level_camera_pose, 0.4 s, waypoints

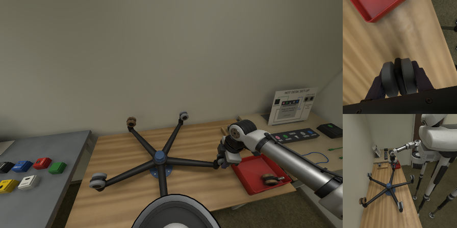R 245 529 261, -1 100 0, -12 0 -99, 44. Base. Camera 1400, 0 66 75, 100 0 0
R561632315499600500488500401044 B500500500

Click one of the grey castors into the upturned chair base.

R561632315499600500488500401058
